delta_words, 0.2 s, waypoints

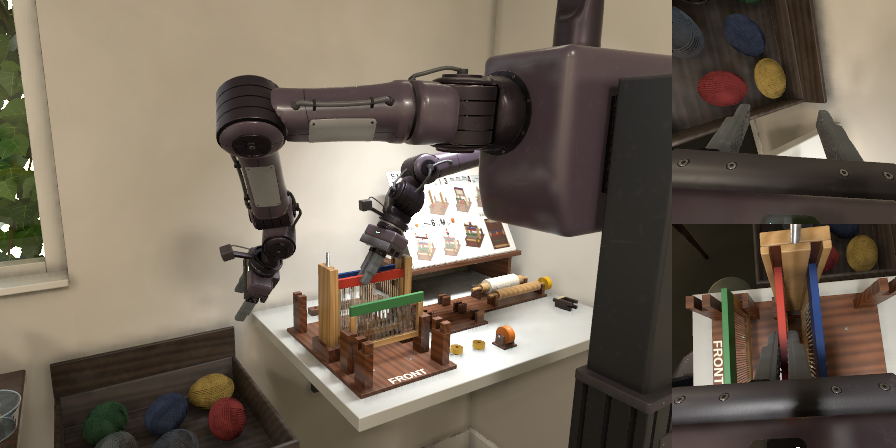R 63 353 1058, -48 84 -26, -49 0 87, 7. L -214 400 1035, -48 79 38, -15 -50 85, 70. Base. Camera 537, 0 21 98, 100 0 0

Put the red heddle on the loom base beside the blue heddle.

R right 1 down 2 tipaway 0 open 11 L left 1 down 1 B500500500
